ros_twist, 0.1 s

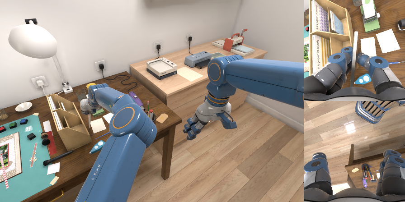R 478 -100 326, 0 0 -100, -41 91 0, 115, tips 0 -72 116, 15 70 117, -15 70 117. L 636 445 184, 32 55 -77, 59 -75 -29, 1, tips 0 13 115, 15 -9 120, -15 -11 120. Camera 66 15 749, 77 15 -62, 19 -98 0

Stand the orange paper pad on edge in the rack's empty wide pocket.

right_twist: {linear: {x: 0.000, y: 0.000, z: 0.000}, angular: {x: 0.00, y: 0.00, z: 0.00}}
right_gripper: {position: 0.115}
right_thumb: {thumb_x: 0.000, thumb_y: 0.000, thumb_z: 0.000}
right_index: {index_x: 0.000, index_y: 0.000, index_z: 0.000}
right_middle: {middle_x: 0.000, middle_y: 0.000, middle_z: 0.000}
left_twist: {linear: {x: 0.015, y: 0.124, z: -0.009}, angular: {x: -0.45, y: -0.07, z: 0.53}}
left_gripper: {position: 0.000}
left_thumb: {thumb_x: 0.000, thumb_y: 0.000, thumb_z: 0.000}
left_index: {index_x: 0.000, index_y: 0.000, index_z: 0.000}
left_middle: {middle_x: 0.000, middle_y: 0.000, middle_z: 0.000}
